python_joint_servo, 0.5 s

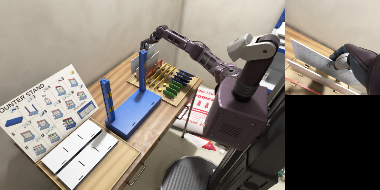R joints 67 55 -44 54 74 -65 8, 611 -444 160, 6 27 -96, 97 -25 -1, 0, tips 12 34 105, 20 45 105, 5 46 106, -8 35 50, -18 34 45. Torso joints 572. Base. Camera 172 545 873, 29 -64 -72, -91 -41 0
arm.servo_j([1.165, 0.967, -0.766, 0.934, 1.297, -1.134, 0.146])
arm.gripper.move(0.000)
arm.move_thumb(0.012, 0.034, 0.105)
arm.move_index(0.020, 0.045, 0.105)
arm.move_middle(0.005, 0.046, 0.106)
arm.move_ring(-0.008, 0.035, 0.050)
arm.move_little(-0.018, 0.034, 0.045)
torso.move(0.572)
base.move(0.000, 0.000, 0.000)

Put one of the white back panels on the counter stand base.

arm.servo_j([1.349, 0.963, -0.922, 1.248, 1.217, -1.278, 0.516])
arm.move_thumb(0.014, 0.042, 0.103)
arm.move_index(0.019, 0.042, 0.104)
arm.move_middle(0.005, 0.043, 0.104)
arm.move_ring(-0.008, 0.034, 0.050)
torso.move(0.573)
